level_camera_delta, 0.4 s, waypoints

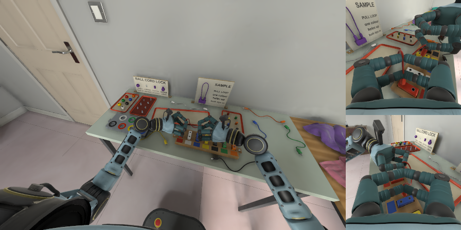R 110 404 336, -78 24 57, 59 0 81, 0, tips 19 -3 110, 19 6 111, -19 5 110, -19 -5 111. L 72 435 370, 94 24 23, 23 0 -97, 0, tips 19 7 110, 19 -9 110, -19 -5 108, -19 5 108. Base. Camera 515, 0 71 70, 100 0 0

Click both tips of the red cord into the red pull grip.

R500500500t500515486i500478477m500480479r500520479 L499513500500500500501t500485487i500521480m500518483r500483483 B500500500
